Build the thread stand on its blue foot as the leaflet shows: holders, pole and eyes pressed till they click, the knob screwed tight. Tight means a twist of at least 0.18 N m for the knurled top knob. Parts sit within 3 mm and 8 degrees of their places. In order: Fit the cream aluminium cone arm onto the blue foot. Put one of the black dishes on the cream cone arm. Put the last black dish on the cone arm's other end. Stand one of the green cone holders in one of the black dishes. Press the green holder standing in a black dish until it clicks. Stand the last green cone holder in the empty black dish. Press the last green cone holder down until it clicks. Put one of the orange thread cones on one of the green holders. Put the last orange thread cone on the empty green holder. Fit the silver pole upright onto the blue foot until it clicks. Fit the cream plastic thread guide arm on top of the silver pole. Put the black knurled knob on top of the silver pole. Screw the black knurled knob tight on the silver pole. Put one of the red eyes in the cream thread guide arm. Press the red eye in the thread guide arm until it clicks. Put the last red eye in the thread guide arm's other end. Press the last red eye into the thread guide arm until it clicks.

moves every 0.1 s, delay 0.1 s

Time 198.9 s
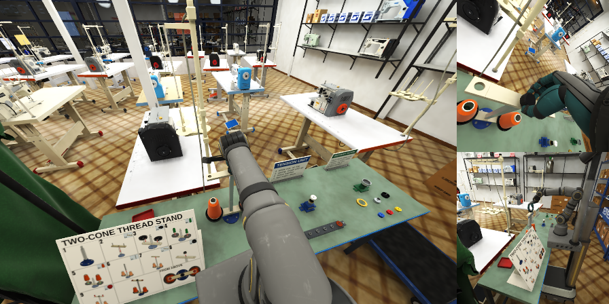C540 R502604352499600499531501595022t511522604i518557605m503556606e513554251

R499500501501575499500
R499500501500572499500e484493558
R499499500500567499500
R500498500500562499500e476505551
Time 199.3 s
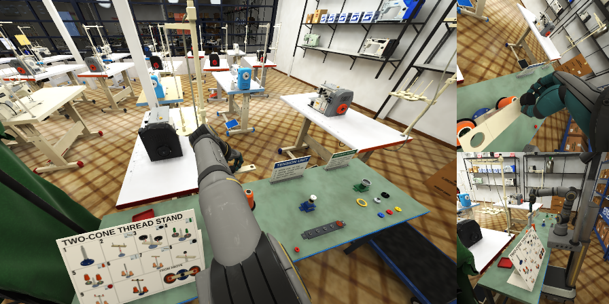C540 R502604352500600500589500545022t511521604i518557605m503556606e505552266

R500498500500559500500
R499499500500563500500
R499500501499564500500
R499501501499549500500
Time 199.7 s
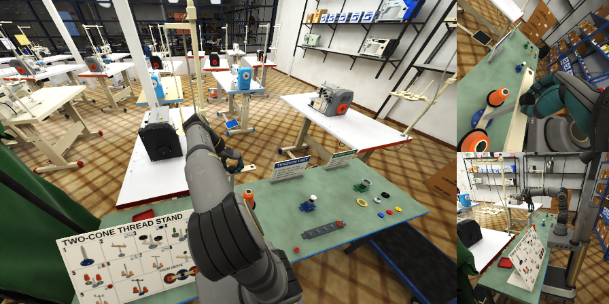C540 R503604351500600501598500480022t512521605i519557605m503555606e492558279

R500501502499529500500e486514526
R500500501
hold
hold
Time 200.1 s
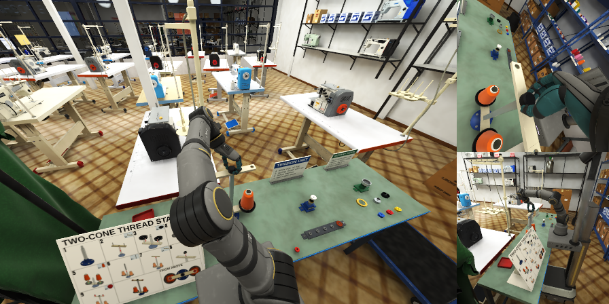C540 R502604352501600500586499448022t512521605i519557605m503555606e489562286

hold
R500499501500497501500t502512497i499491497m501494498
R500499501500491501500t501504499i499497499m500498499
R500498501500473501500t500499500i500501500m500501500
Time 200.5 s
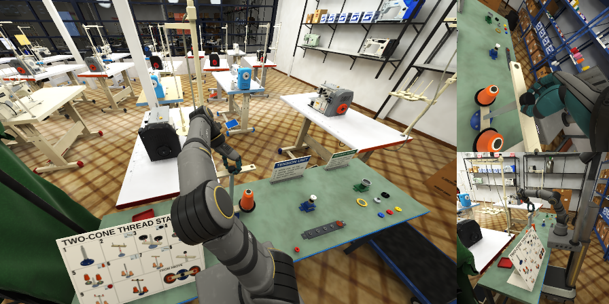C540 R502604352500600500586500450023t513521605i518558605m503555606e489561285

R500497501500455500500t500499500i500501500m500501500e529477467
R501497500500444500500t499498500i501501500m500502500
R501498501500440500500t499497500i500501500m500502500e552473461
R500502502499439500500t500494500i500504500m500507500e536485456
